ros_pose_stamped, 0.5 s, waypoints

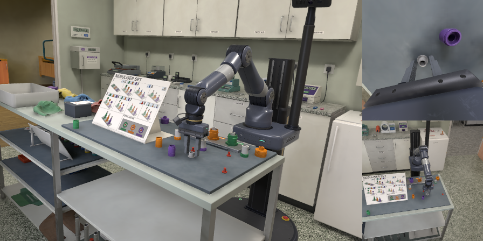R 664 10 32, 0 0 -100, 12 -99 0, 36. Base. Camera 1493 634 421, -75 -62 -25, -65 76 6
pose: {position: {x: 0.6644, y: 0.0102, z: 0.0323}, orientation: {x: -0.998, y: -0.058, z: 0.000, w: 0.001}}
gripper: {position: 0.0360}
base: {forward: 0.0000, left: 0.0000, turn_left: 0.000}

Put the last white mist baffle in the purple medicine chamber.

pose: {position: {x: 0.6639, y: 0.0107, z: 0.0323}, orientation: {x: -0.998, y: -0.058, z: 0.000, w: 0.001}}
gripper: {position: 0.0100}
base: {forward: 0.0000, left: 0.0002, turn_left: 0.000}
